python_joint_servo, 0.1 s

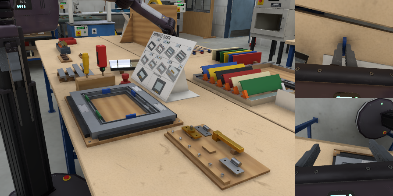R joints 133 58 -129 129 -76 16 81, 376 -243 268, 0 0 -100, -96 26 0, 110. L joints 67 72 -120 36 -47 35 -43, 309 735 28, 1 -1 -100, 92 -39 1, 6. Torso joints 851. Base. Camera 1044 -577 452, -52 77 -37, 83 56 0
right.servo_j([2.321, 1.017, -2.245, 2.254, -1.327, 0.277, 1.408])
right.gripper.move(0.110)
left.servo_j([1.167, 1.260, -2.100, 0.634, -0.812, 0.606, -0.744])
left.gripper.move(0.006)
torso.move(0.851)
base.move(0.000, 0.000, 0.000)

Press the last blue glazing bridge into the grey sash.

right.servo_j([2.322, 1.018, -2.245, 2.255, -1.328, 0.276, 1.408])
left.servo_j([1.264, 1.308, -2.106, 0.686, -0.896, 0.555, -0.801])
left.gripper.move(0.000)
